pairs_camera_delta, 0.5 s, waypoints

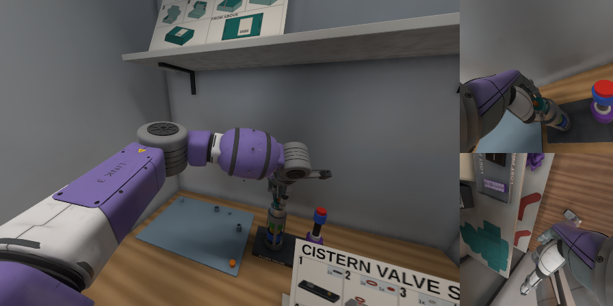R 122 687 137, -75 -11 66, 22 90 39, 96, tips 15 -12 123, 21 106 124, 4 106 125, -13 107 122. L 169 165 525, 0 94 35, -4 35 -94, 29, tips 16 -25 125, 24 -68 125, 7 -69 125, -10 -42 58. Base. Head 35 20. Camera 1369, 0 -94 -34

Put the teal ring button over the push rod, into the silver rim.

R: position x=+0 y=+0 z=+0 thumb thumb_x=+0 thumb_y=+0 thumb_z=+0 index index_x=+0 index_y=+0 index_z=+0 middle middle_x=+0 middle_y=+0 middle_z=+0 ring ring_x=+0 ring_y=+0 ring_z=+0 | L: position x=+0 y=+4 z=+1 grip=-15 thumb thumb_x=+0 thumb_y=-6 thumb_z=-1 index index_x=-1 index_y=+3 index_z=-1 middle middle_x=+0 middle_y=+3 middle_z=-1 ring ring_x=+0 ring_y=+0 ring_z=+0
